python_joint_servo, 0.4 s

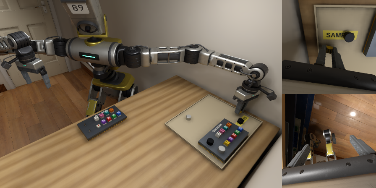R joints 101 52 -74 129 -68 105 -99, 306 -174 138, 0 0 -100, 0 -100 0, 110. L joints 82 113 -84 50 -86 90 -18, 69 771 32, 0 0 -100, 71 -70 0, 17. Torso joints 267. Base. Camera 775 509 563, -76 -26 -59, -32 95 0
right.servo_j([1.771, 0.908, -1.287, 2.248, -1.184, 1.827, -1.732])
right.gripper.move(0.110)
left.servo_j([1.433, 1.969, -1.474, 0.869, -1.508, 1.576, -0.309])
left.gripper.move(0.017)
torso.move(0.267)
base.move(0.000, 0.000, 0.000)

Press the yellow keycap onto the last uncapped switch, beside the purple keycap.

right.servo_j([1.768, 0.909, -1.289, 2.251, -1.189, 1.823, -1.732])
left.servo_j([1.450, 2.124, -1.392, 1.339, -1.526, 1.655, -0.139])
left.gripper.move(0.008)
torso.move(0.269)
